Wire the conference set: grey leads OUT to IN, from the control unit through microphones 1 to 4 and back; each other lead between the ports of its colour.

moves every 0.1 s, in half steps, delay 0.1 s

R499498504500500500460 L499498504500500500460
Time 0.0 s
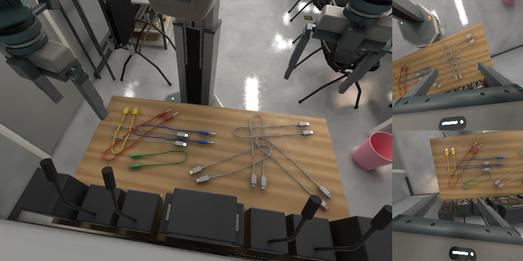C558 R428592328500600500593500463128e379526399 L577591347500600500593500463128e634521411

R489502512500500500460 L499498504500500500460
R475506526498500500460 L499498504500500500460
R452514548498500500460 L499498504500500500460
R432522568496500501460 L497496504500500500463
R418528584496500501482
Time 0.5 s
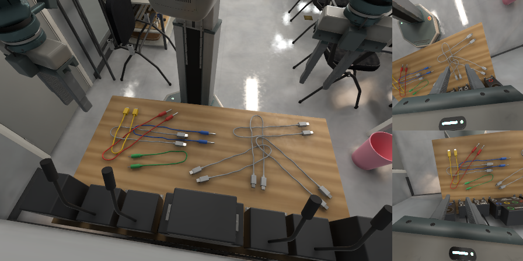C558 R419595335499600498593500463031e370527404 L577591347500600500593500463031e634521411

R413530591496500501500
R411532593496500501500e403512579
R411532593496500501500e408510584
R411532593495500503500
R411530593495500503500
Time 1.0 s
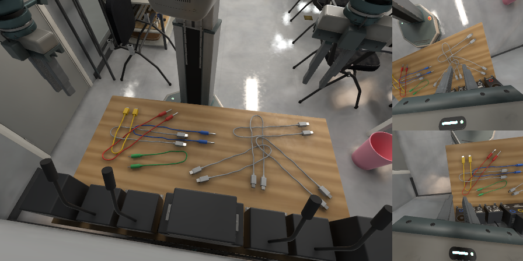C558 R400602355498600494593500463031e349529422 L577591347500600500593500463031e634521411

R409532592495500503500
R409532592493500503500
R409532592493500503500
R409532592493500503500e435526616
R411532593495500503500e443526615
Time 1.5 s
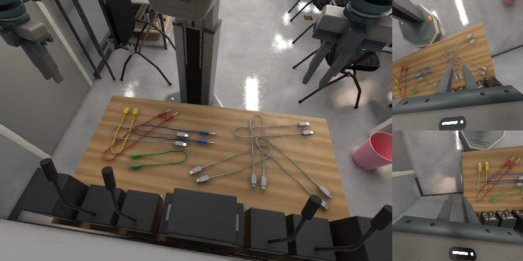C558 R381609374496599488593500463031e332534445 L577591347500600500593500463031e634521411

R411532593495500503500e450526619
R411532593495500503500
R409534592
R409532590496500501500
R409532590
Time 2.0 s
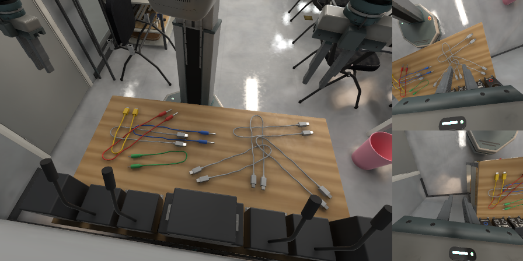C558 R363616391494599485593500463031e322542473 L577591347500600500593500463031e634521411

R418530584498500502500
R431526574
R451516552
R474508528
hold
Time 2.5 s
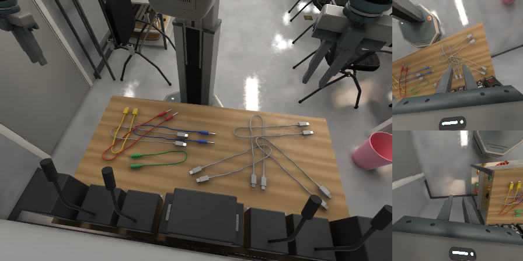C558 R350621405494599484593499463031e320549494 L577590348500600500593500463031e634521411

hold
hold
hold
hold
hold
R499496504 L501496506
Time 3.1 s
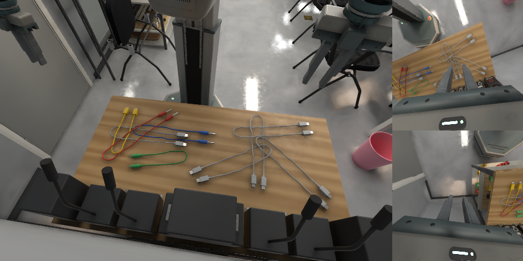C558 R350621405494599484593500463031e320549494 L577591347500600500593500463031e634521411

hold
hold
L501498504
hold
hold
B499502504
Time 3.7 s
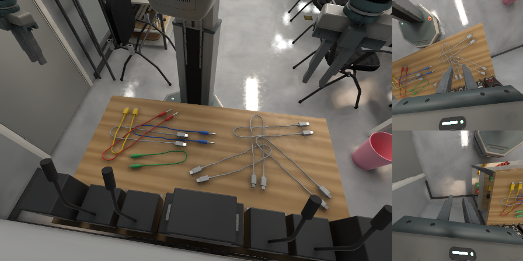C558 R349621405494599484593500463031e320548494 L577590348500600500593500463031e634521411

B497509517
R504498503 B493519535
B488528551
B486533560
R510492503499500502500 B486534562
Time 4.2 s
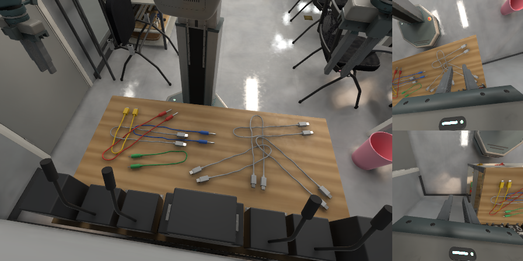C558 R372621388496599484597500475031e331548472 L605590361500600500597500475031e653521432

B488530555
B491522540
B495510520
hold
hold
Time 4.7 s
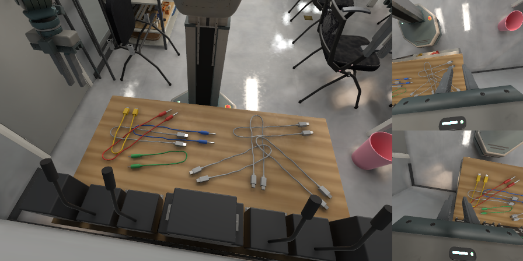C558 R394621376498599483599500487031e344549454 L629590376500600500599500487031e668520451

hold
hold
hold
hold
hold
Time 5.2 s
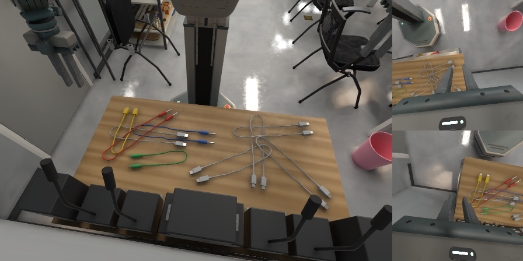C558 R394620375498599483599500487031e343549454 L629591376500600500599500487031e668521452

hold
hold
L499500502
L500504500499500502500
L502510496498500504500
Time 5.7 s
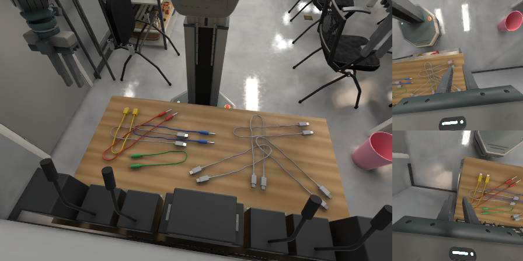C558 R394621375498599483599500487031e343549454 L628591376499600500599501487031e668521451

L500518491497500505500e508528493
L498526486497500507500e511538490
L495536482496500509500e513550486
L493544477497500512500e515560483
L490550471496502514500e516568481
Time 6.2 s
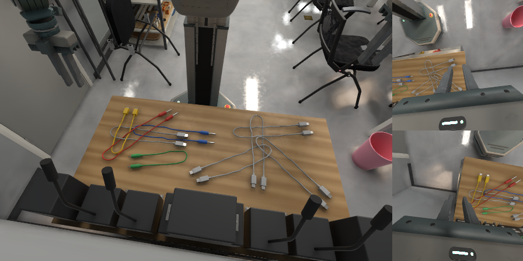C558 R394621375498599483599500487031e343549454 L628597372494600498599506487031e670529450

L483558465495502515500e514576476
L477566460492504516500e513588473
L468574456491504518500e508596464
L458576449491506518500e503600455
L447580444491508518500
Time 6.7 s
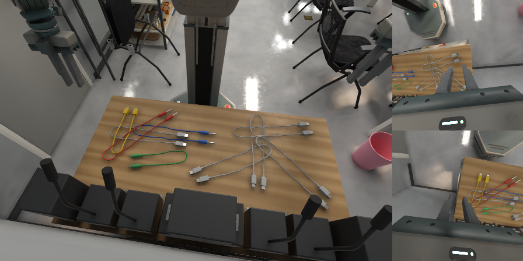C558 R394620375498599483599500487031e343548454 L623611363481598494597518484031e672547444

L434584438492512516500
L421586434492514516500e484606431
L407586434492516516500e472604418
L396580431490518515500e465594415
L383576429490520513500e457588409
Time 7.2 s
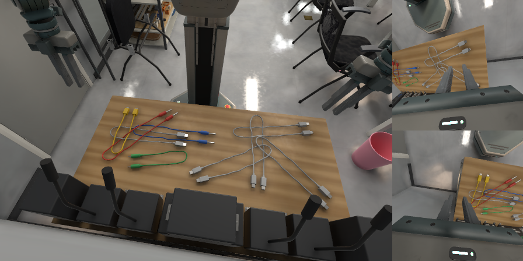C558 R394621375498599483599500487031e343548454 L603632347467594492591530471031e668568428

L370572429488522512500e445588401
L360564431487524509500e439578400
L352558434486526507500e430568396
L347550439485528504500e422554393
L344542442485530504500e417544394
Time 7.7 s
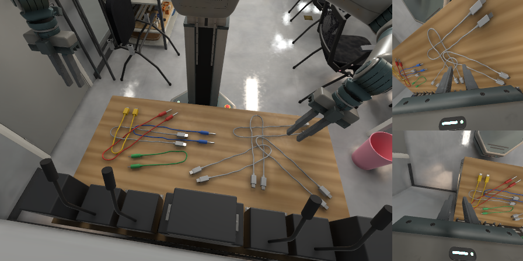C558 R394621375498599483599500487031e343549454 L572646332460591491582531452031e655585407

L343534448484530501500e410536396
L345526453482530500500e407524398
L349520459481530498500e406514405
L355512465479532497500e405506411
L361508472480530495500e404500417
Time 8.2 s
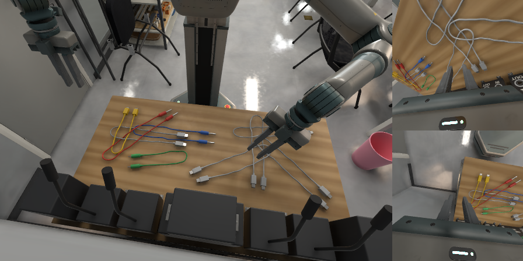C558 R394621375498599483599500487031e343549454 L542651323458590489569524432031e636590385

L370504476480530495500e406490422
L381502479481528493500e411486431
L393498483481526493500e416480438
L404496488483522494500e423482448
L417494489483520494500e430482456
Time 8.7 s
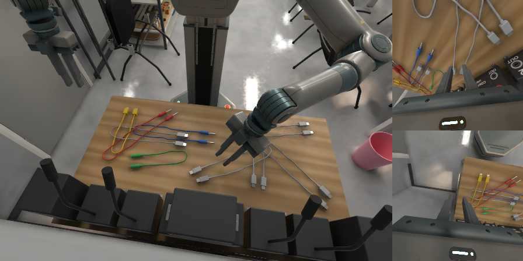C558 R394621375498599483599500487031e343549454 L515652318460591485553510416031e617586371

L430494493485518495500e437484464
L443494495487516494500e447484471
L455494497491514496500e456488477
L466496497493510497500e467490482
L478496499e478496490
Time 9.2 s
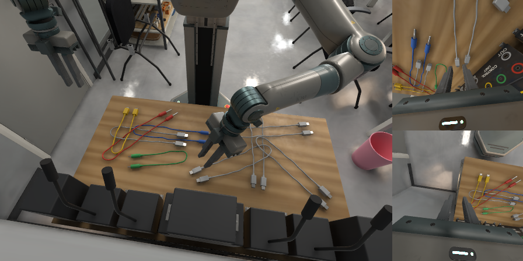C558 R394621375498599483599500487031e343548454 L503651316462591482544501410031e606583365

Le487496494
hold
hold
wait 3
L504498500
hold
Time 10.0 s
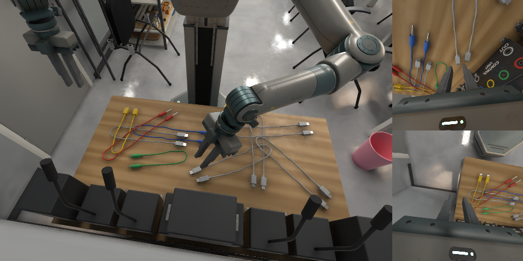C558 R394621375498599483599500487031e343548454 L502651316462591482544501410031e605582364

hold
hold
L500516500497502501500
L495536497497504501500
L489560495
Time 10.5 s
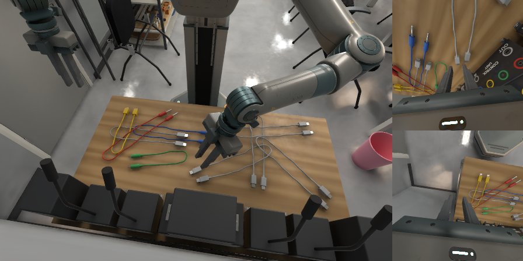C558 R394621375498599483599500487031e343548454 L503652316462591482544500410031e605584364

L486570493500504500500
L487568494
L489552495
L495530497
hold
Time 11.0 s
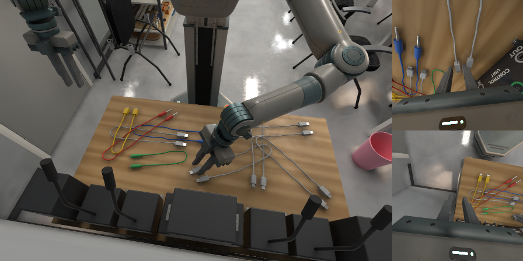C558 R394621375498599483599500487031e343548454 L499666314462591483541500409031e600591365

hold
L501498503497500501470
hold
hold
L504498502500500500500
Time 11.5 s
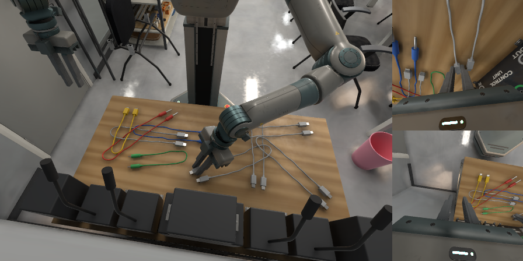C558 R394621375498599483599500487031e343548454 L499667314461590482541499409017e600591365

hold
hold
L502498501
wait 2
L514482507
L531464515500498500500
L552438520500486500500
L568426521500470500500e565460513
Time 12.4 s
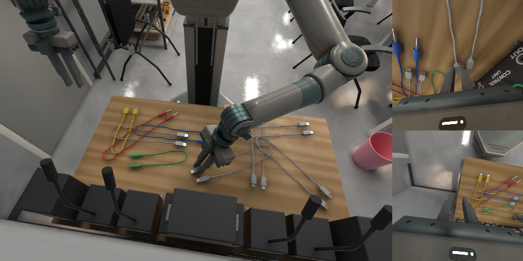C558 R393621375498599483599500487031e343548454 L502663315462590481542499409017e605589366

L576428498500452500500
L575438473500438500500
L566456449502432501500
L559468435500428500500
L557478427500428500500
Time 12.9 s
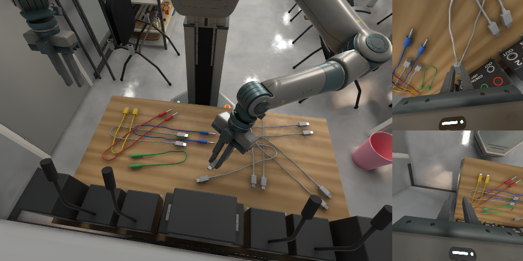C558 R394621375498599483599500487031e343549454 L518650310473591467577500436017e613583368

L551486425497428501500
L542512425497430501500e459512485
L530538428498436499500e444522482
L517552441498452499500e441526483
L507550457498472499500
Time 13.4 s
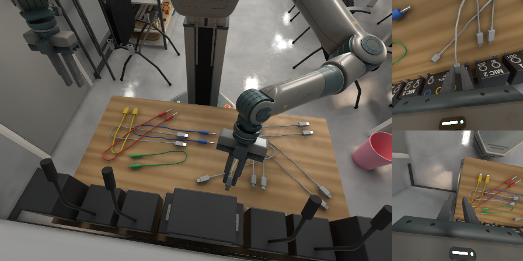C558 R394621375498599483599500487031e343549454 L526652295490590458597500477017e605586365

L501534478498488499500
hold
hold
hold
hold
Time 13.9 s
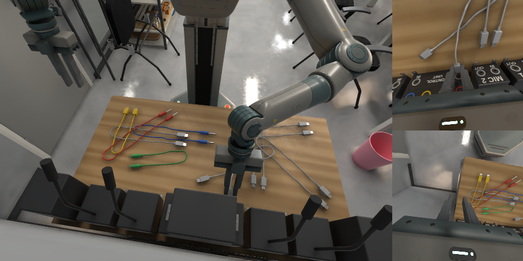C558 R394621375498599483599500487031e343549454 L526658291495590457599499486017e602588364

hold
L501500498
L499498497501500503500
L499498493
L498498490
L499498488500500500500
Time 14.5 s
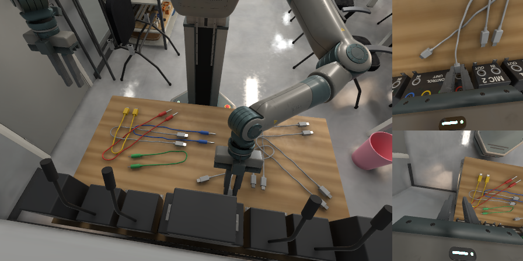C558 R394621375498599483599500487031e343549454 L526658290494590458599500486017e601588364

L500498487
L502496487
L502498487
L502498487
L500500487
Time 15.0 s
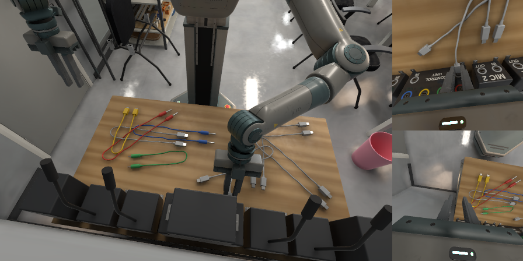C558 R394621376498599483599500487031e343549454 L525658287494590458599500486017e599588363

L498498486
L499498484
L500500482
L499500479
L500500478
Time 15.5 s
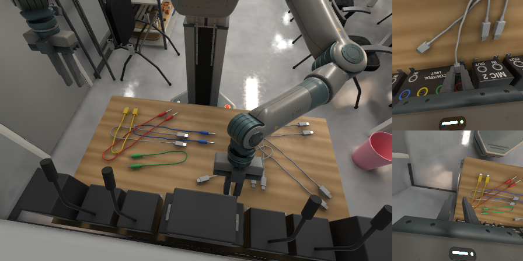C558 R394621376498599483599500487031e343549454 L525658285494591459599500486017e597588363

L500500478
L499500475
L501502498500500500500
L501500498497500501500
hold
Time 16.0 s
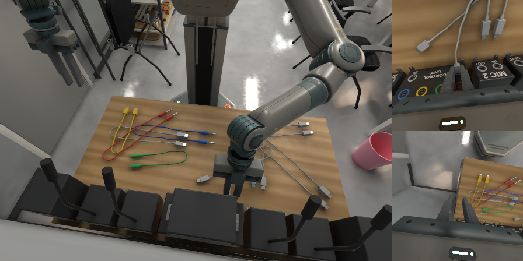C558 R394621376498598483599500487031e343549454 L525658285495591460599500486017e596588363

hold
hold
hold
L500500496497500501500
L500500500
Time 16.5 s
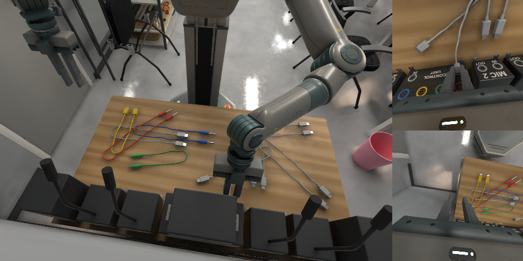C558 R394621376498599483599500487031e343549454 L525658285495591459599500486017e597588363

L501500503
L502500505497500501500
hold
hold
hold
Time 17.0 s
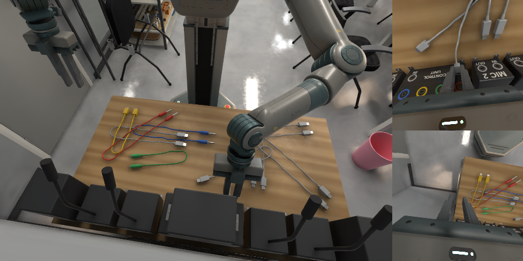C558 R394621375498599483599500487031e343549454 L525658285495590457599500487017e598588363

L502498505500502500510
hold
hold
L502498501
L503490508500500500503
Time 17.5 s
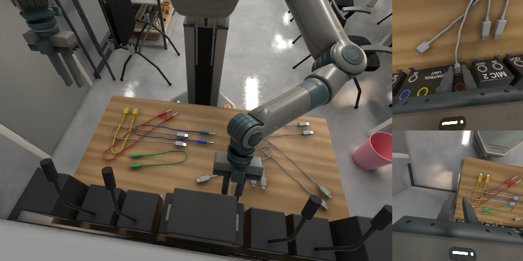C558 R394621375498599483599500487031e343549455 L525658285494590457599499486027e598588363

L505474522
L511452543
L518434564
L538432580502492501500e561472516
L562444589502478501500e569474522
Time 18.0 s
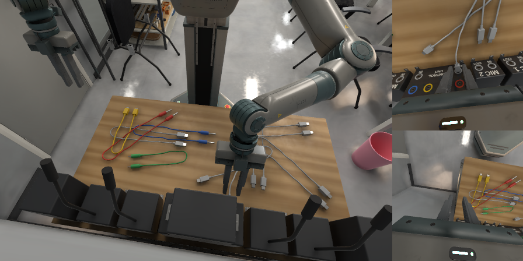C558 R394621375498599483599500487031e343549455 L528649294495590457599500486030e606585365

L586464589502460501500
L603484586502446501500
L607496582502436501500
L607500577502430501500
L603502573501426498500
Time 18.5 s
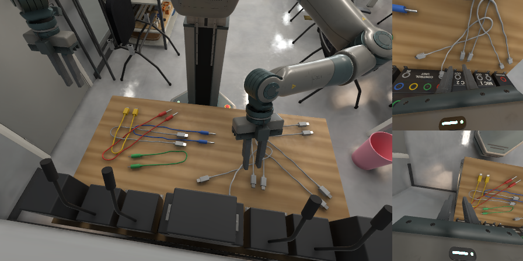C558 R394621375498599483599500487031e343549454 L548644312510590458597501524030e620584372

L600502569501426498500
L595502567503426499500e526512521
L593502566502426501500e528502520
L591500565502426501500e531480515
L593500566501426498500e534460512
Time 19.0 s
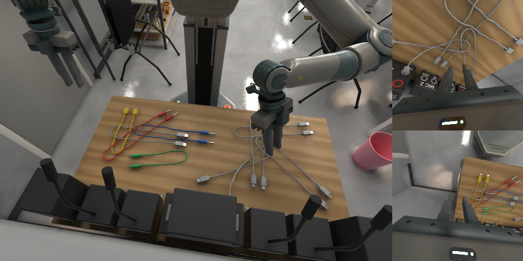C558 R394621375498599483599500487031e343549454 L568645326529591470570501571030e627585377

L592500568501426498500e539444512
L594500569501426498500e543456521
L598500573502426501500e552476536
L604500576502428501500e558494550
L609502578502434501500e566496562
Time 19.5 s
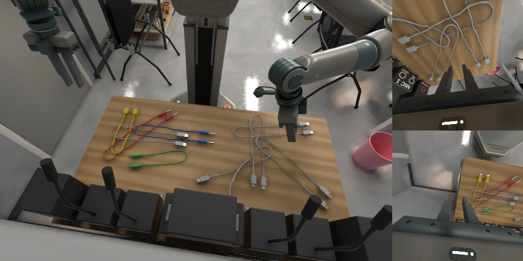C558 R394621375498599483599500487031e343549454 L588645341541591490523500597030e638578383

L610508576500440500500e569496570
L597520566500456500500e561496567
L575536547500474500500e544500552
L547538527
L524526511
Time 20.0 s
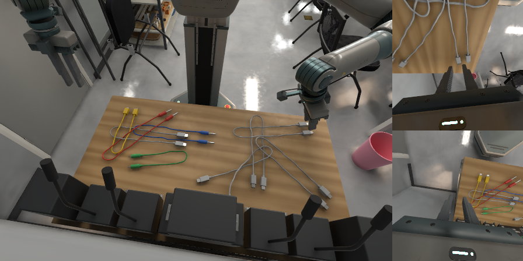C558 R394621376498599483599500487031e343549454 L607650353541591503493500600030e650577396

hold
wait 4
L499498502
hold
L499498502500498500500
L499498502
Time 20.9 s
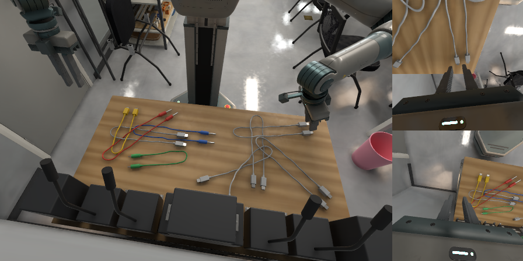C558 R394621375498599483599500487031e343549454 L608651354542591503493500600030e651577397

hold
hold
L503516504
L505534504
L511558505501498498500
L514568504499498497500
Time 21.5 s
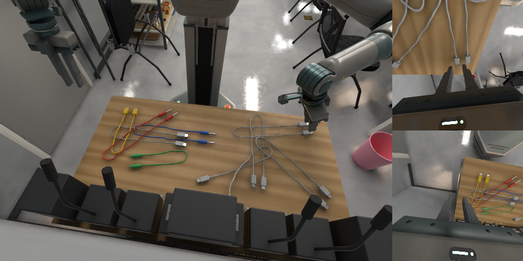C558 R394621375498599483599500487031e343549454 L608655354542591503492500600030e650579397

L516566503
L514550502
L510530502
hold
hold
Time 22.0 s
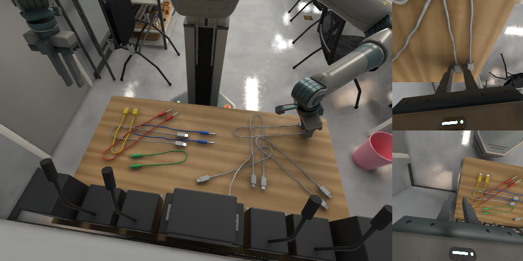C558 R394621375498599483599500487031e343549454 L611667354543590504491500600030e650584398

L500498500500500500470
hold
hold
L501498503
hold
